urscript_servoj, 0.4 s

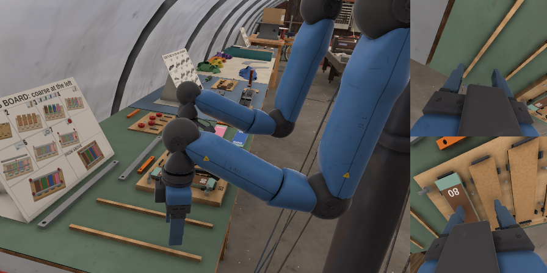R joints -15 3 109 0 -112 35, 434 -117 62, 1 0 -100, -33 -94 0, 70. L joints 0 -2 116 0 -113 15, 410 216 64, 2 0 -100, 26 -97 0, 66. Torso joints 693. Base. Camera 341 789 530, 3 -92 -38, -99 -7 9
servoj([-0.2695, 0.0581, 1.9078, 0.0011, -1.9585, 0.6042]) # right
rq_move(64) # right
servoj([-0.0010, -0.0430, 2.0295, -0.0004, -1.9714, 0.2647]) # left
rq_move(77) # left
set_torso([0.693])
set_base([0.000, 0.000, 0.0000])

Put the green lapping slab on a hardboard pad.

servoj([0.0451, 0.0691, 1.8935, 0.0071, -1.9553, 0.6929]) # right
set_base([0.000, 0.000, 0.0001])
